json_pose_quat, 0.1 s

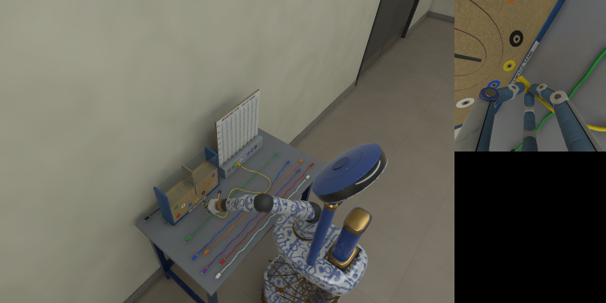R 622 241 62, 69 0 -72, -72 -3 -69, 9, tips 0 -20 147, 8 3 149, -9 3 149. Base. Camera -269 986 1768, 47 -50 -72, -75 -66 -3
{"arm": {"position": [0.622, 0.241, 0.062], "rotation": [0.259, -0.667, 0.646, -0.265], "gripper": 0.009, "thumb": [0.000, -0.020, 0.147], "index": [0.008, 0.003, 0.149], "middle": [-0.009, 0.003, 0.149]}, "base": [0.000, 0.000, 0.000]}

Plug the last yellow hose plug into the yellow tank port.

{"arm": {"position": [0.638, 0.241, 0.056], "rotation": [0.259, -0.657, 0.659, -0.258], "gripper": 0.000, "index": [-0.004, 0.001, 0.143], "middle": [0.003, 0.001, 0.143]}}
